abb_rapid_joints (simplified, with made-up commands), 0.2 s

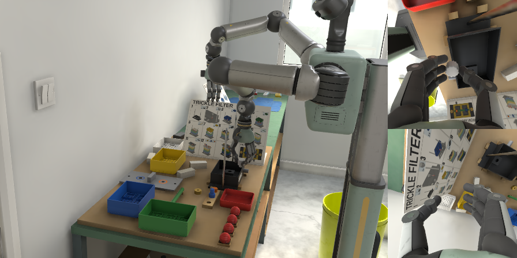R joints 132 38 -140 90 -70 32 17, 574 -342 330, -1 -1 -100, -45 89 0, 44, tips 0 -32 145, 23 30 147, 0 30 147, -23 30 147. L joints 94 -3 -110 106 -70 -2 3, 365 -68 129, 0 1 -100, 96 -27 0, 24, tips 0 21 145, 23 -18 146, 0 -21 147, -23 -18 146. Torso joints 770. Base. Camera 151 1503 739, 25 -92 -29, -96 -28 4
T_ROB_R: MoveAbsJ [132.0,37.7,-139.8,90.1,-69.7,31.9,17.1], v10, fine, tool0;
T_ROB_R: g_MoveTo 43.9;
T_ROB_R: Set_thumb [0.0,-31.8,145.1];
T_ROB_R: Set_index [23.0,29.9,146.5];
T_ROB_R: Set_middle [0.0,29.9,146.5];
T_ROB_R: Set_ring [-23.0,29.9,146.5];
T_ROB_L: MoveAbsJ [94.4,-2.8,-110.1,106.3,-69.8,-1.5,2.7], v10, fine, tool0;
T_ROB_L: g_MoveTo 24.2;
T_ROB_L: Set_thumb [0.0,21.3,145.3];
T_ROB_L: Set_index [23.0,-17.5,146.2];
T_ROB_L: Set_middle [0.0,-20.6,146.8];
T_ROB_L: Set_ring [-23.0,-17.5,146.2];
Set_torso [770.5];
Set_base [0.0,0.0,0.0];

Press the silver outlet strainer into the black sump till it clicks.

T_ROB_R: MoveAbsJ [132.0,37.8,-139.8,90.2,-69.6,31.8,17.1], v10, fine, tool0;
T_ROB_R: g_MoveTo 44.4;
T_ROB_R: Set_thumb [0.0,-31.4,144.8];
T_ROB_R: Set_index [23.0,30.4,146.6];
T_ROB_R: Set_middle [0.0,30.4,146.6];
T_ROB_R: Set_ring [-23.0,30.4,146.6];
T_ROB_L: MoveAbsJ [93.1,-8.7,-109.5,93.1,-70.2,1.5,3.7], v300, fine, tool0;
T_ROB_L: g_MoveTo 8.7;
T_ROB_L: Set_thumb [0.0,20.3,144.3];
T_ROB_L: Set_index [23.0,-17.1,146.1];
T_ROB_L: Set_middle [0.0,-17.1,146.1];
T_ROB_L: Set_ring [-23.0,-17.1,146.1];
Set_base [0.1,0.1,0.0];
